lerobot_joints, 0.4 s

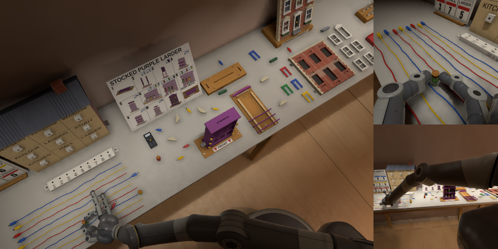R joints -31 90 29 42 39 -22 33, 801 613 41, 73 50 -46, 58 -81 5, 14, tips 0 -20 176, 30 124 157, 0 17 178, -30 125 157. Torso joints 842. Base. Camera 464 342 1300, 28 -26 -92, -68 -74 0
{"j1.pos": -30.6, "j2.pos": 89.8, "j3.pos": 29.1, "j4.pos": 42.3, "j5.pos": 38.7, "j6.pos": -21.9, "j7.pos": 33.1, "grip.pos": 9, "thumb_x.pos": 0.0, "thumb_y.pos": -20.1, "thumb_z.pos": 175.6, "index_x.pos": 30.3, "index_y.pos": 124.4, "index_z.pos": 157.0, "middle_x.pos": 0.0, "middle_y.pos": 16.8, "middle_z.pos": 177.8, "ring_x.pos": -30.3, "ring_y.pos": 124.8, "ring_z.pos": 156.8, "t1.pos": 842.3, "forward.pos": 0.0, "left.pos": 0.0, "turn_left.pos": 0.0}

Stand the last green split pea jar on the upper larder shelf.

{"j1.pos": -30.6, "j2.pos": 89.8, "j3.pos": 29.1, "j4.pos": 42.3, "j5.pos": 38.7, "j6.pos": -21.9, "j7.pos": 33.2, "grip.pos": 0, "thumb_x.pos": 0.0, "thumb_y.pos": -18.1, "thumb_z.pos": 175.6, "index_x.pos": 30.3, "index_y.pos": 119.4, "index_z.pos": 161.9, "middle_x.pos": 0.0, "middle_y.pos": 12.7, "middle_z.pos": 176.9, "ring_x.pos": -30.3, "ring_y.pos": 118.8, "ring_z.pos": 161.9, "t1.pos": 842.4, "forward.pos": -0.3, "left.pos": 0.0, "turn_left.pos": 0.0}
